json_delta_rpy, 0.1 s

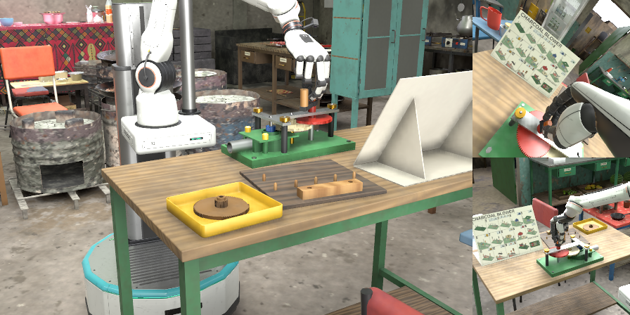R 521 383 147, 1 -1 -100, 99 13 0, 8, tips 22 51 177, 34 79 178, 9 81 178, -15 61 79, -31 60 72. Base. Camera 1936 -417 440, -89 34 -29, 36 93 -1

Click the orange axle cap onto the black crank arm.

{"arm": {"position": {"x": -0.2, "y": -0.1, "z": -2.0}, "rotation": {"roll": -0.1, "pitch": 0.2, "yaw": 0.0}, "grip": 0.00}}
